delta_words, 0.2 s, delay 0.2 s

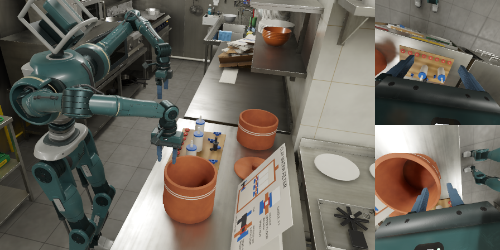R -48 700 920, -1 100 0, -98 -1 22, 46. L -94 627 1371, 0 100 0, 18 0 98, 110. Base. Camera 919, 2 51 86, 100 -4 0

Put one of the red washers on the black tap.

R left 2 down 24 away 3 tipaway 0 L right 0
